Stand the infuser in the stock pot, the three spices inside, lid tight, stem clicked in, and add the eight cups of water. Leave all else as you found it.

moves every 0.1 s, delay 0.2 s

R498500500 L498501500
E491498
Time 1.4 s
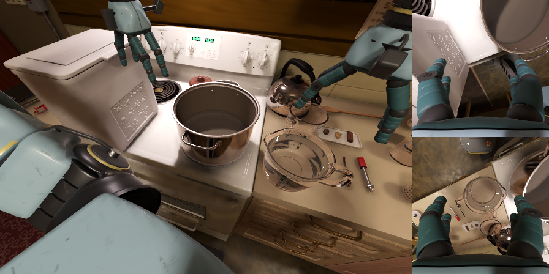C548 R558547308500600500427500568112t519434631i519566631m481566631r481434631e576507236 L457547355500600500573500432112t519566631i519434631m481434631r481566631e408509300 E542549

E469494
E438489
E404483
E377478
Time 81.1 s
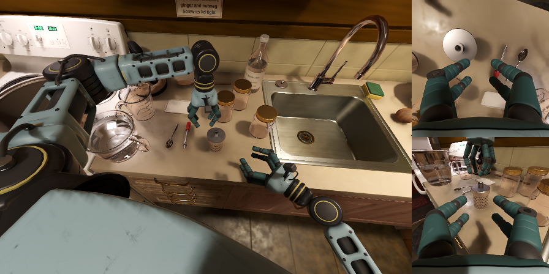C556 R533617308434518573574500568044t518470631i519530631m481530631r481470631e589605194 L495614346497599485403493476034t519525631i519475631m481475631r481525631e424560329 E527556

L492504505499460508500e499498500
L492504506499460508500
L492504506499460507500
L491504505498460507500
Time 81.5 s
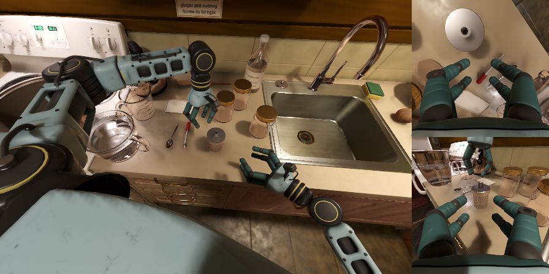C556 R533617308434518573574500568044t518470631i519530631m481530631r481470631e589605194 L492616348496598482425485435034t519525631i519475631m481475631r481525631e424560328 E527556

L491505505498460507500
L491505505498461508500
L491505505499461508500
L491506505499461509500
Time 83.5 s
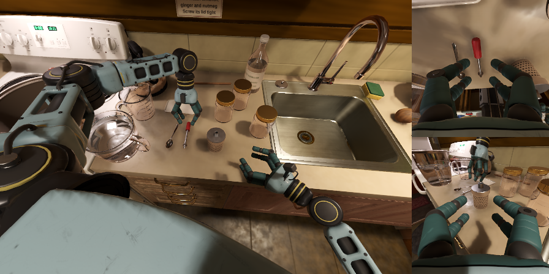C556 R533617308434518573574500568044t518470631i519530631m481530631r481470631e589605194 L479627357497594466599498487034t519525631i519475631m481475631r481525631e422563327 E527556

hold
hold
L499509499
L499519499500499500500
L499527499
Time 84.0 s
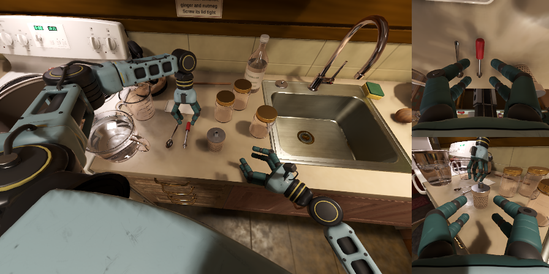C556 R533617308434518573574500568044t518470631i519530631m481530631r481470631e589605194 L478628358497594466600500492034t519525631i519475631m481475631r481525631e422563327 E527556

L500527499t500495500i500505500m500505500r500495500
L500524499
L500519499t500495500i500505500r500495500
L500512499501500500500t500495500i500505500m500505500r500495500
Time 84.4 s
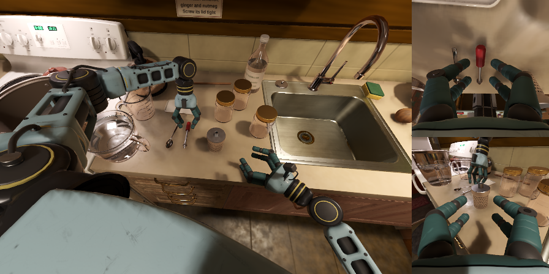C556 R533617308434518573574500568044t518470631i519530631m481530631r481470631e589605194 L478637358498594465600500493028t519522631i519478631m481478631r481522631e424567327 E527556

L500505499t500496499i500506499m500506499r500494499
Lt500486495i500521492m500521492r500479492
Lt500475487i500539478m500537478r500463478
Lt500470481i500544466m500542467r500458467
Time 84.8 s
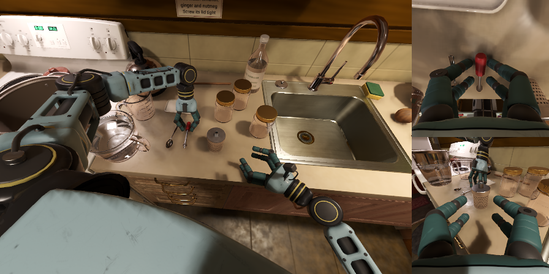C556 R533617308434518573574500568044t518470631i519530631m481530631r481470631e589605195 L478639358498594466600500493020t519517631i519481631m481483630r481517631e425568327 E527556

Lt500471482i500542468m500532474r500468474
Lt500471483i500542468m500532474r500468474
hold
hold
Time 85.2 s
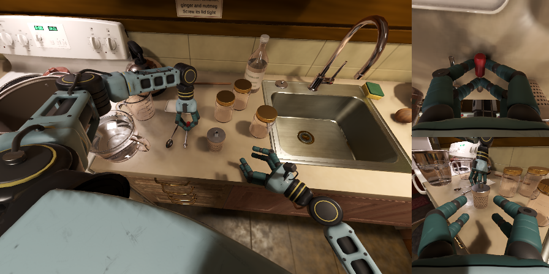C556 R533617309434518573574500568044t518470631i519530631m481530631r481470631e589605194 L478640358498594466600500493011t519513628i519486629m481496626r481505626e425568327 E527556

L500488498
L501476498500501499500
L502463497502505495500t500474485i500541471m500529477r500470477
L505458494504510490500t500479490i500535479m500523485r500476484
R500499498 L508460491507516484500t500482492i500531483m500519488r500480488
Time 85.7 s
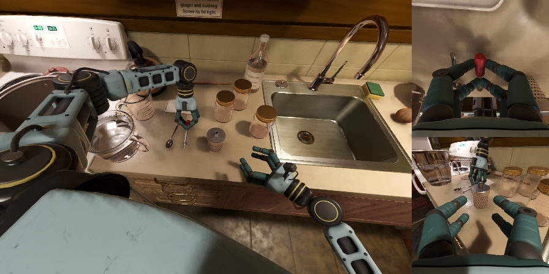C556 R533617308433518573574500568044t518470631i519530631m481530631r481470631e589605194 L478632357499595467599497490011t519513628i519486629m481495626r481505626e422566326 E527556

L511465489510521478500t500478489i500535478m500523484r500476484
L512469489512524475500t500475486i500538474m500527480r500472480
L513471488512526473500t500472483i500541469m500531475r500469475
L513472488512526473500t500471482i500542467m500532473r500468473
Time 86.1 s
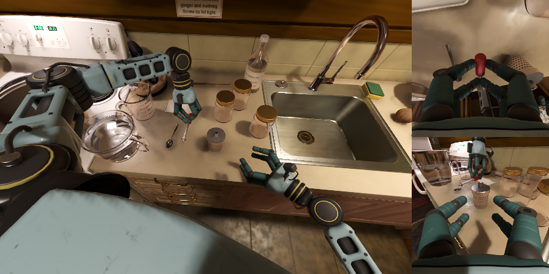C556 R533617308433518573574500568044t518470631i519530631m481530631r481470631e589605194 L482622355514596475593479469011t519513629i519486630m481495626r481505626e413562323 E527556

L513473488512526473500
L513475488512526473500
L513476489512526473500
L514477489512526473500
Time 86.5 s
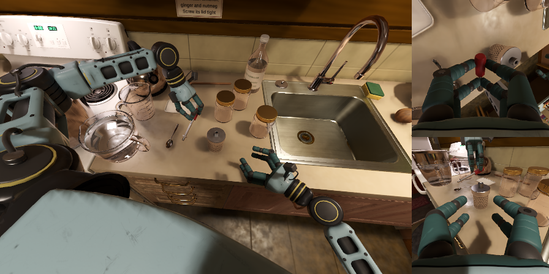C556 R533617308433518573574500568044t518470631i519530631m481530631r481470631e589605194 L487612351537591481569460439011t519513629i519486630m481495626r481505626e405559318 E527556

L514477489512526473500
L514478489512526473500e489494491
L514479489512526472500e493496494
L514480490513526472500e496500496
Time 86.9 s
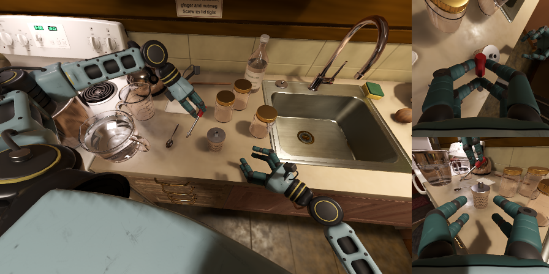C556 R533617308433518573574500568044t518470631i519530631m481530631r481470631e589605194 L493604347560577477527454415011t519513629i519486630m481495626r481505626e400558314 E527556

L514481490513526473500
L514482490513526473500
L514483490512526473500
L515484490512526473500
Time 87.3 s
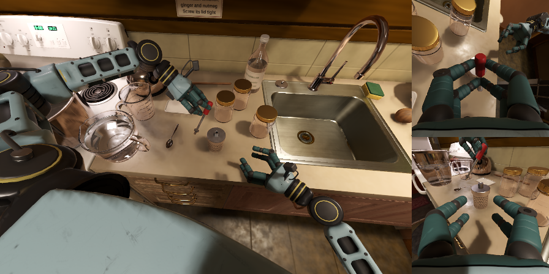C556 R533617308434518573574500568044t518470631i519530631m481530631r481470631e589605194 L498597344573560467486465407011t519513629i519486630m481495626r481505626e399559313 E527556

L515484489512526473500
L515485489512525473500
L514487490511523475500
L511496492509517481500
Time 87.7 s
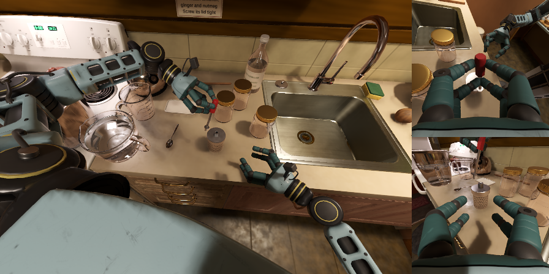C556 R533617308434518573574500568044t518470631i519530631m481530631r481470631e589605194 L503592341577542451451487414011t519513629i519486630m481495626r481505626e403563316 E527556

L507505495506511488500
L503508496t500473485i500540470m500530477r500470477
L501505498t500478490i500535478m500524484r500476484
Lt500484493i500527485m500516490r500483490
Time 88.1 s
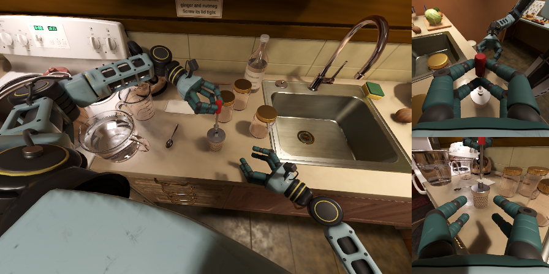C556 R533617308434518573574500568044t518470631i519530631m481530631r481470631e589605194 L505592339575534444440500420011t519513629i519486630m481495626r481505626e408568318 E527556

Lt500488495i500522489m500511494r500489494
Lt500487495
hold
L500499497
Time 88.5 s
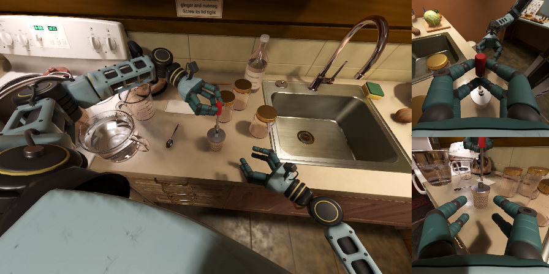C556 R533617308434518573574500568044t518470631i519530631m481530631r481470631e589605194 L505593339575534443440500420012t519514630i519486630m481495627r481505627e408568318 E527556

L500499495
L500501494
L500505496
L500508497
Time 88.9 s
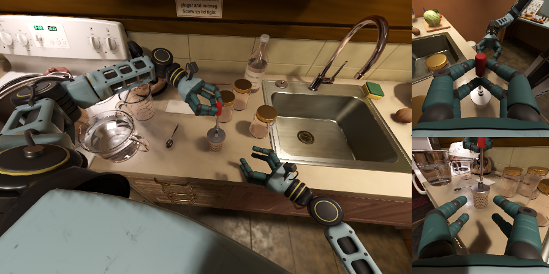C556 R533617308434518573574500568044t518470631i519530631m481530631r481470631e589605194 L505593338575534444440500420012t519514630i519486630m481495627r481505627e407568318 E527556

L500509499
L500509499
L500510499
L500511498
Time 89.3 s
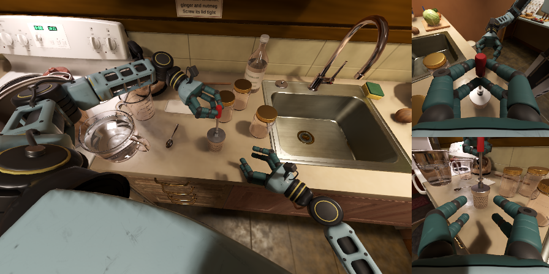C556 R533617308434518573574500568044t518470631i519530631m481530631r481470631e589605194 L505596338575534443440500420012t519514630i519486630m481495627r481505627e408569318 E527556

L500511498
L500511498
L500513499t500483493i500526486m500516491r500484491
L500514500t499480490i500531482m500521487r500479487
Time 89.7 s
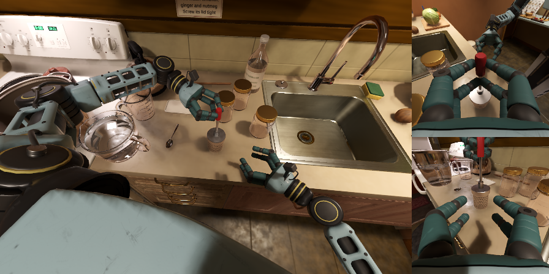C556 R533617309434517573574500568044t518470631i519530631m481530631r481470631e589605195 L505599338575533444440501420012t519514630i519486630m481495627r481505627e408570318 E527556

L500512500t499477488i500534478m500524483r500475483
Lt499474485i500538474m500528479r500472479
Lt499472483i500541469m500531475r500469475
Lt499471482i500542467m500532473r500468473
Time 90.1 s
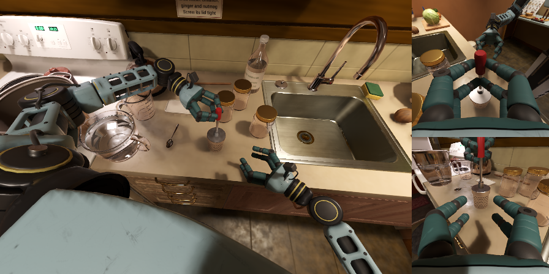C556 R533617309434517573574500568044t518470631i519530631m481530631r481470631e589605195 L505600339576533444440501420011t520513629i519486630m481495626r481505627e409571319 E527556

hold
hold
hold
hold
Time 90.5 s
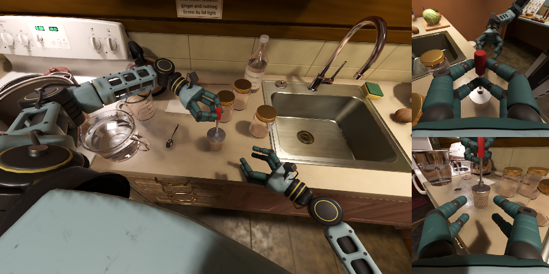C556 R533617309434517573574500568044t518470631i519530631m481530631r481470631e589605195 L505600339576533444440501420011t520513629i519486630m481495626r481505627e409571319 E527556

hold
hold
hold
hold
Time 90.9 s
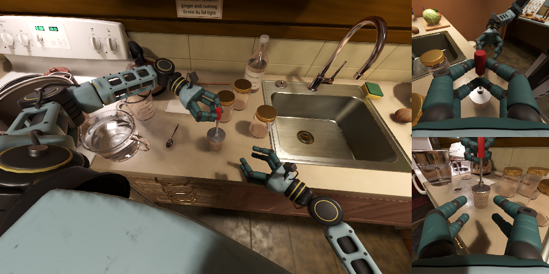C556 R533617309434517573574500568044t518470631i519530631m481530631r481470631e589605195 L505600339576533444440501420011t520513629i519486630m481495626r481505627e409571319 E527556

hold
hold
hold
hold
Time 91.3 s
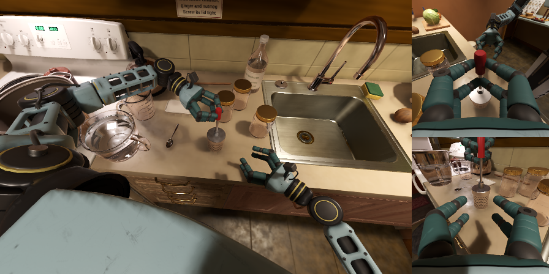C556 R533617309434517573574500568044t518470631i519530631m481530631r481470631e589605195 L505600339576533444440501420011t520513629i519486630m481495626r481505627e409571319 E527556

hold
hold
hold
hold
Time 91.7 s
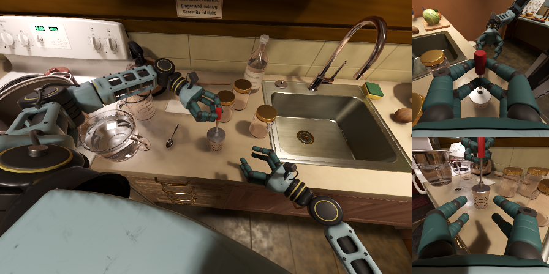C556 R533617309434517573574500568044t518470631i519530631m481530631r481470631e589605195 L505600339576533444440501420011t520513629i519486630m481495626r481505627e409571319 E527556

hold
hold
hold
hold
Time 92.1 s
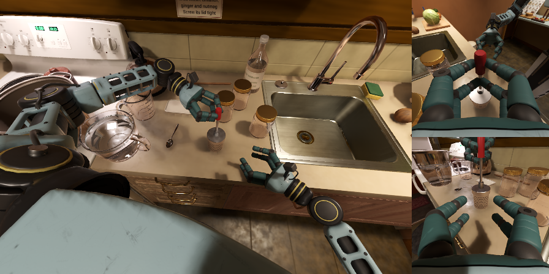C556 R533617309434517573574500568044t518470631i519530631m481530631r481470631e589605195 L505600339576533444440501420011t520513629i519486630m481495626r481505627e409571319 E527556

hold
hold
hold
hold
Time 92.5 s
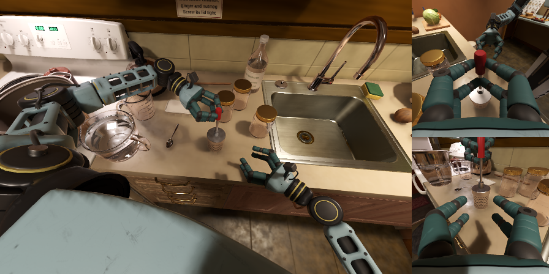C556 R533617309434517573574500568044t518470631i519530631m481530631r481470631e589605195 L505600339576533444440501420011t520513629i519486630m481495626r481505627e409571319 E527556

hold
hold
hold
hold
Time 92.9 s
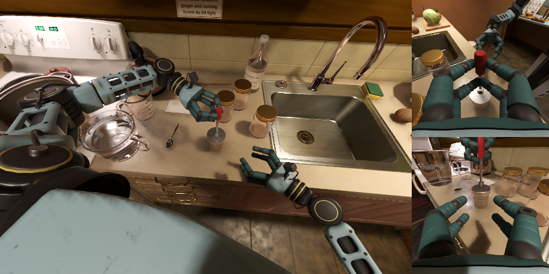C556 R533617309434517573574500568044t518470631i519530631m481530631r481470631e589605195 L505600339576533444440501420011t520513629i519486630m481495626r481505627e409571319 E527556

hold
hold
hold
hold
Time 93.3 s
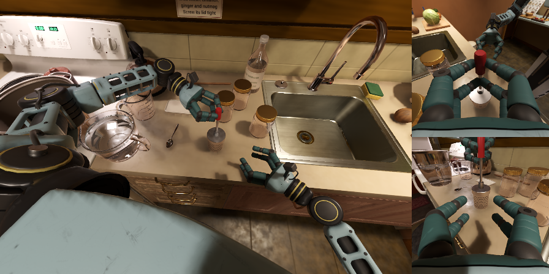C556 R533617309434517573574500568044t518470631i519530631m481530631r481470631e589605195 L505600339576533444440501420011t520513629i519486630m481495626r481505627e409571319 E527556

hold
hold
L500503499
L500498499
L500492499e498493501
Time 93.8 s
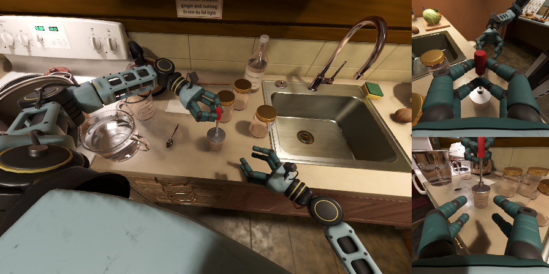C556 R533617309434517573574500568044t518470631i519530631m481530631r481470631e589605195 L505599339576533444440501420011t520513629i519486630m481495626r481505627e409571319 E527556

L500488499
L499488499t500473484i500540470m500530476r500470476
Li500541469r500469475
Lt500477488i500536477m500525483r500475482
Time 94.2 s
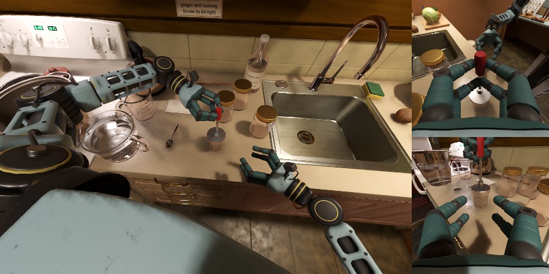C556 R533617308434518573574500568044t518470631i519530631m481530631r481470631e589605194 L505597338575534443440500420011t519513629i519486630m481495626r481505627e408569317 E527556

Lt500478489i500534479m500524484r500476484
L501499499t499475486i500538474m500527480r500472479
Lt500472483i500541469m500531475r500469475
Lt500471482i500543466m500532473r500468473
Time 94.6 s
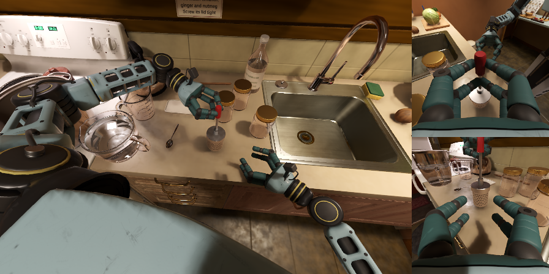C556 R533617308434518573574500568044t518470631i519530631m481530631r481470631e589605194 L505596338575534444440500420011t519513629i519486630m481495627r481505627e408568318 E527556

hold
hold
hold
hold
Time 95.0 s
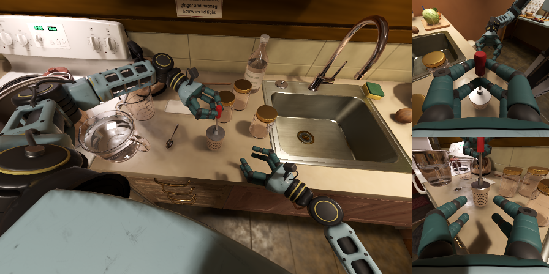C556 R533617308434518573574500568044t518470631i519530631m481530631r481470631e589605194 L505596338575534443440500420011t519513629i519486630m481495626r481505627e408568318 E527556

hold
hold
hold
hold
